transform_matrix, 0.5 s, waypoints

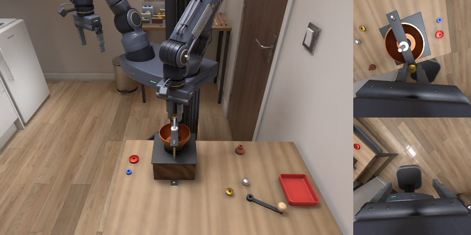R 367 -87 1129, 0 0 -100, 0 -100 0, 110. L 400 365 998, 0 1 -100, 23 -97 0, 24. Base. Camera 924 778 1500, -63 -49 -61, -61 79 0
right matrix: 1.000 -0.001 -0.001 0.367 -0.001 -1.000 0.001 -0.087 -0.001 -0.001 -1.000 1.129; gripper: 0.110
left matrix: 0.974 0.227 0.001 0.400 0.227 -0.974 0.005 0.365 0.002 -0.005 -1.000 0.998; gripper: 0.024
base: 0.000 0.000 0.000

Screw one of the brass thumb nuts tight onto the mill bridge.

left matrix: 0.976 0.219 0.000 0.401 0.219 -0.976 0.004 0.364 0.001 -0.004 -1.000 0.998; gripper: 0.035
